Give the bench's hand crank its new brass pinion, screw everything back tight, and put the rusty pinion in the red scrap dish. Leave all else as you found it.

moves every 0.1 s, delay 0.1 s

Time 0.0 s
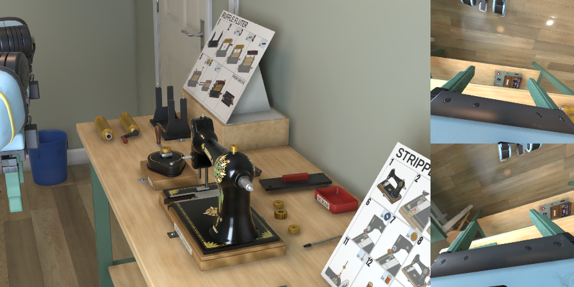C521 R414620503500600501474499597110e408588429 L387627600499600500474499597110e346592662

hold
R500498500e503503501 L500498500
R500493500e508507503 L500494500e505503500
R500488500e510506505 L500488500e507503500
R500483500e509501506 L500483500e506497499
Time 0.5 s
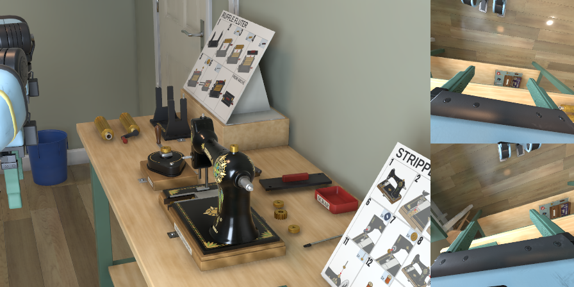C521 R414617503501600501475499597110e411590431 L387624600499600500474499597110e347592662

R499478500500500499500e508497508 L499477500500500499500e505491498
R499475500e507494508 L499474500e505488498
R500476500e505490507 L500476500e504486497
R500477500e503488506 L500478500e502484497
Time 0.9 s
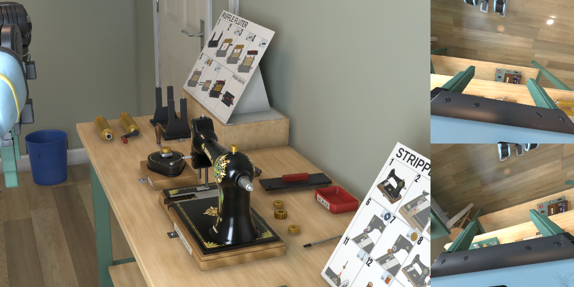C521 R413606503501600501475500597110e413587434 L387614600500600500474500597110e349587661

R500479500e501487504 L500480500e501484498
R499480500e499483501 L500480500e501484498
R499479500e496479500 L500478499e500482498
R500481500e496480499 L499480499e499482498
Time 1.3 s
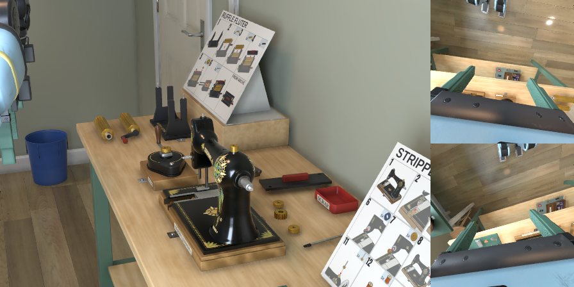C521 R413596503501600501475500597110e413579435 L387604600500600500474500597110e349579660

R500478500500500499500e496479500 L499479500500500499500e498482498
R500477500e495478500 L500477500e497480498
R499477500e494477499 L500477500e498479497
R499479500e494479499 L499479500e496481496
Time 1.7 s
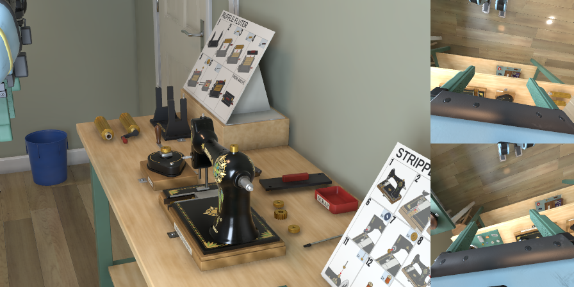C521 R413586503502600501475500597110e411569435 L386594600501600501474500597110e348571659

R500480500e493481499 L499480500e496482496
R500480500e493480500 L500480500e495482495
R500481500e492481500 L501481500e495482495
R500485500e492484500 L500485500e495486495
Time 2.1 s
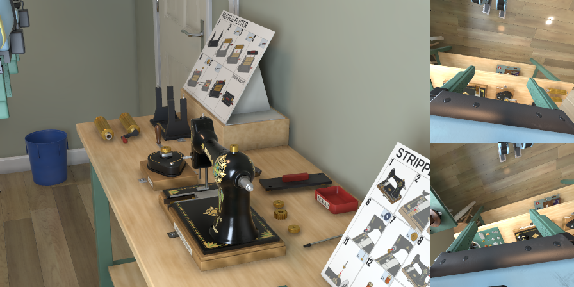C521 R413577503502600501474500597110e408560435 L386585600501600500474500597110e346563657

R501488500e490485499 L501488501e494488495
R502492501500500501500e489486499 L502492501500500501500e493490494
R502500501500500502500 L502500501500500502500e499499495
R502503501 L501504500e502505498
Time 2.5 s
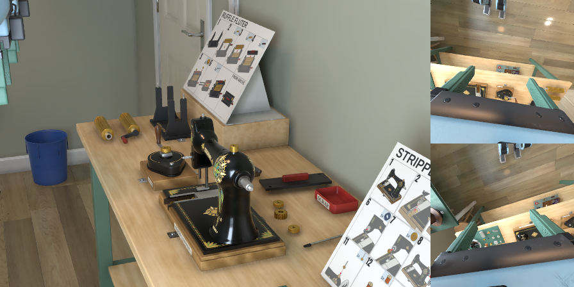C521 R413574503501600501474499597110e404555435 L387581600500600500474500597110e344559655

L501503500
hold
hold
hold
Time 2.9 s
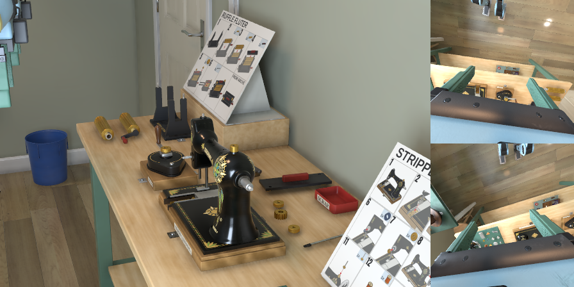C521 R414575503500600501474499597110e404556435 L387582600499600500474499597110e345561655

B502501500
B508504501
B517508501
R502500502 B526511502
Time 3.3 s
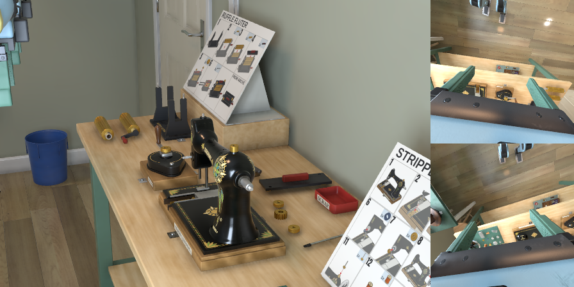C521 R416574505501600501474499597110e407556438 L389582602500600501474499597110e347560658

B534515502
B540518503
B546521503
B552524504
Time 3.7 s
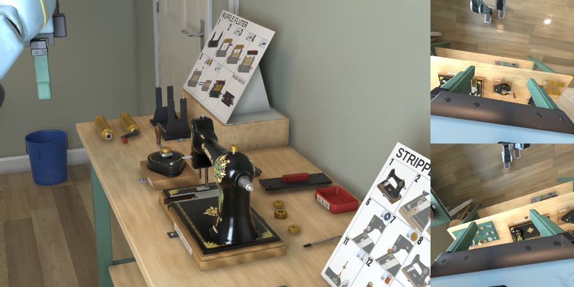C521 R431575518501600501473499596110e423556451 L404582615499600501473499596110e361560670

B555525504
B559527504
B561528504
B562528504
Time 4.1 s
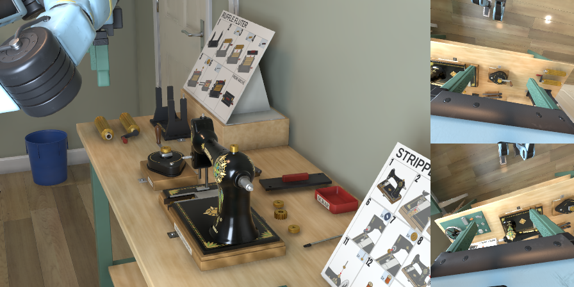C521 R454575538501600501472499596110e445556470 L425582635499600500472499596110e381560689

B561527504
B560527504
B557526504
B554525504
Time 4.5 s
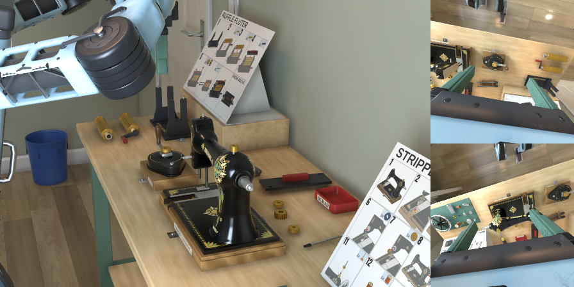C521 R476575559500600501471499596110e469556491 L446582655499600500471499596110e402560708

B549522504
B543519503
B536517502
B529514502
